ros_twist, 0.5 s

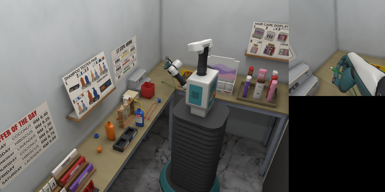R 482 -374 245, 69 2 -72, 25 -95 21, 0, tips 19 36 106, 19 56 108, 6 45 63, -10 43 55, -22 42 50. Base. Camera -446 1350 1264, 46 -68 -57, -84 -54 -4

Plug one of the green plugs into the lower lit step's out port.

twist: {linear: {x: 0.093, y: 0.028, z: -0.202}, angular: {x: 0.29, y: 0.48, z: -0.01}}
gripper: {position: 0.000}
thumb: {thumb_x: 0.002, thumb_y: 0.017, thumb_z: -0.012}
index: {index_x: 0.003, index_y: -0.016, index_z: -0.014}
middle: {middle_x: 0.000, middle_y: 0.000, middle_z: 0.000}
ring: {ring_x: 0.000, ring_y: 0.000, ring_z: 0.000}
little: {little_x: 0.000, little_y: 0.000, little_z: 0.000}
cmd_vel: {linear: {x: 0.000, y: 0.000}, angular: {z: 0.000}}
